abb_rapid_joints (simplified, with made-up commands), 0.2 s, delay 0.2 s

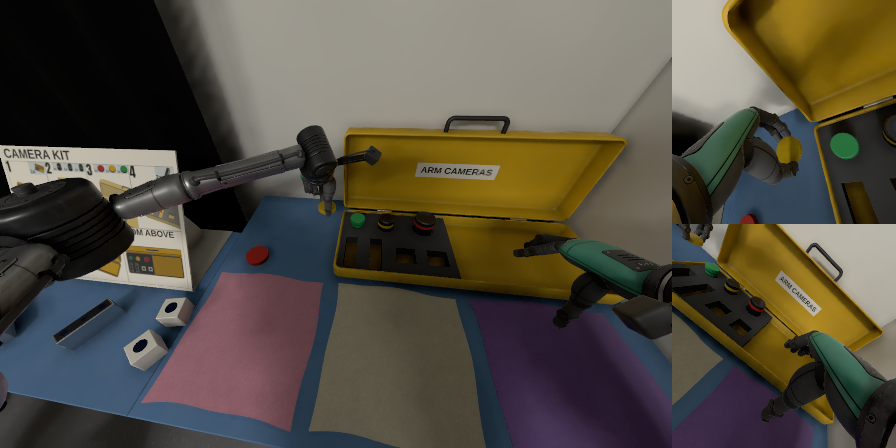R joints 2 29 24 144 42 -85 5, 438 -287 868, 21 5 -98, 96 15 21, 96, tips 15 -12 123, 21 106 124, 4 106 125, -13 107 122, -28 104 102. L joints 95 34 -83 92 47 -81 75, 640 110 847, 1 0 -100, -96 -26 0, 39, tips 15 -19 125, 24 -73 126, 6 -73 125, -10 -42 56, -22 -41 51. Torso joints 163. Base. Head 8 30. Camera 190 13 1208, 72 12 -69, 14 -99 -3
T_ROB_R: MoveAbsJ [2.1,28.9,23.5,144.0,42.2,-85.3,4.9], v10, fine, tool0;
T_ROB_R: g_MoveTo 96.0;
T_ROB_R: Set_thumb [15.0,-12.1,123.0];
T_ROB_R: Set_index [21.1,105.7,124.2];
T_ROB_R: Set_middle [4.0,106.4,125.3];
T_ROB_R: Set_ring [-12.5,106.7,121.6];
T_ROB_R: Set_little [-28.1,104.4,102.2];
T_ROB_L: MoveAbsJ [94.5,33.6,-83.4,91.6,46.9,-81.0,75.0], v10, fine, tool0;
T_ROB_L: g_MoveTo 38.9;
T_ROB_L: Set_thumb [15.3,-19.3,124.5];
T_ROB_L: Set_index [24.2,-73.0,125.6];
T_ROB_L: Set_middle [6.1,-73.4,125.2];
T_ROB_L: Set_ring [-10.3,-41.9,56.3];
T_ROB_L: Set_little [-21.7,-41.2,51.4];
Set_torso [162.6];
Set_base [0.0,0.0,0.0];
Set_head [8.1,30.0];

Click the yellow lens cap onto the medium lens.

T_ROB_R: Set_thumb [14.9,-12.0,123.1];
T_ROB_R: Set_index [21.1,105.6,124.2];
T_ROB_R: Set_ring [-12.6,106.7,121.6];
T_ROB_L: MoveAbsJ [95.1,24.6,-82.9,88.0,46.9,-85.7,78.5], v200, fine, tool0;
T_ROB_L: g_MoveTo 24.3;
T_ROB_L: Set_thumb [16.7,-36.9,121.3];
T_ROB_L: Set_index [23.1,-64.5,124.2];
T_ROB_L: Set_middle [6.0,-65.2,123.0];
T_ROB_L: Set_ring [-9.9,-41.4,56.7];
T_ROB_L: Set_little [-21.0,-40.5,52.0];
Set_base [0.0,-0.3,0.0];
Set_head [8.0,30.1];
